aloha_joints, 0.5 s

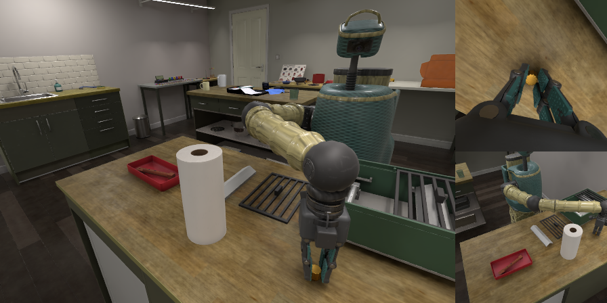R joints 104 -2 83 51 105 93 -155, 895 189 37, 0 1 -100, -47 88 0, 21. Torso joints 422. Camera 1271 288 453, -69 -60 -39, -64 76 -4
[1.815, -0.029, 1.454, 0.892, 1.840, 1.622, -2.714, 0.19, 0.422]

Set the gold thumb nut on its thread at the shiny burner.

[1.853, -0.042, 1.469, 0.863, 1.855, 1.668, -2.733, 0.00, 0.422]
